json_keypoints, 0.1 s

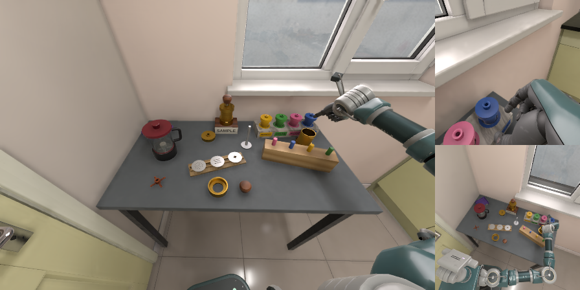R 583 -610 156, 59 8 -80, 14 -99 0, 20, tips 15 22 124, 15 71 125, 6 43 74, -10 40 66, -21 39 59. Base. Head -13 44. Camera 132 -25 520, 70 -16 -70, -22 -97 0
{"arm": {"points": [511.9, -619.7, 252.5, 580.2, -589.9, 156.3, 585.7, -629.5, 156.3], "thumb": [14.8, 22.4, 124.5], "index": [14.9, 71.3, 125.5], "middle": [6.3, 43.4, 74.0], "ring": [-9.7, 40.0, 65.9], "little": [-21.4, 39.2, 59.4]}, "base": [0.0, 0.0, 0.000], "head": [-0.226, 0.769]}

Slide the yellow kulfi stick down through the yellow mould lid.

{"arm": {"points": [461.1, -585.6, 254.1, 531.6, -562.0, 158.7, 535.0, -591.5, 158.5], "thumb": [14.8, 23.4, 124.5], "index": [14.9, 69.3, 125.5], "middle": [6.3, 43.4, 75.0], "ring": [-10.7, 40.0, 65.9], "little": [-20.4, 39.2, 59.4]}, "base": [0.2, 0.0, 0.001]}
